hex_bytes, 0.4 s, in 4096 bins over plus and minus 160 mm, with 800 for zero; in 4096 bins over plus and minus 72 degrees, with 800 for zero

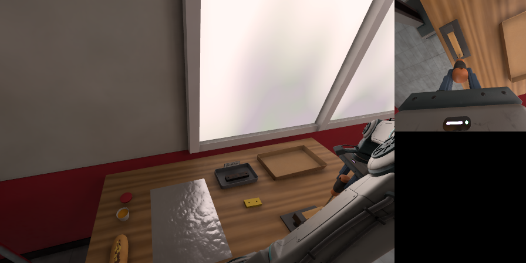R 552 513 404, -2 100 -1, 5 2 100, 32. Base. Camera 769, 0 57 82, 100 0 0

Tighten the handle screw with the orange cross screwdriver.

7EF7DD7FB7FE800C9CFFF800800800
